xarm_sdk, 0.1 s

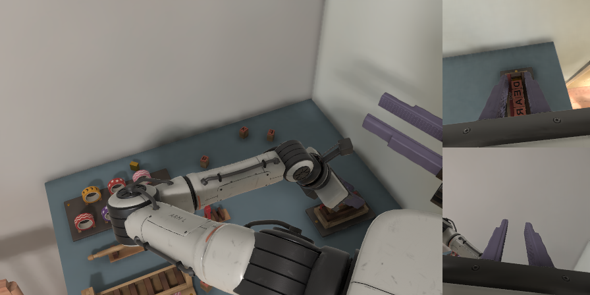R 321 191 458, 25 96 14, 93 -28 23, 32. L 485 208 60, 48 -43 -76, -68 -74 0, 32. Camera -224 171 938, 61 31 -73, 42 -91 -4
right.set_servo_cartesian([321.3, 191.3, 458.1, 59.0, -74.2, -164.7])
right.set_gripper_position(215)
left.set_servo_cartesian([484.8, 207.8, 59.6, -179.7, -40.1, -42.8])
left.set_gripper_position(210)

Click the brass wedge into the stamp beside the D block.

right.set_servo_cartesian([321.3, 191.5, 458.1, 59.1, -74.2, -164.8])
right.set_gripper_position(219)
left.set_servo_cartesian([484.0, 209.0, 69.6, -179.7, -40.2, -42.8])
